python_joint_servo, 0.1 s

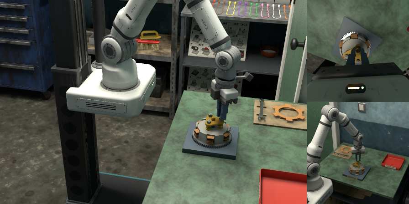R joints 21 27 117 0 37 126, 493 -163 121, -1 0 -100, 56 -83 -1, 16. Torso joints 509. Base. Camera 555 -1464 890, -20 85 -49, 97 24 1
arm.servo_j([0.361, 0.466, 2.036, -0.001, 0.648, 2.192])
arm.gripper.move(0.016)
torso.move(0.509)
base.move(0.000, 0.000, 0.000)

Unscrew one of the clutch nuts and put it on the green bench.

arm.servo_j([0.362, 0.482, 2.041, 0.001, 0.629, 2.328])
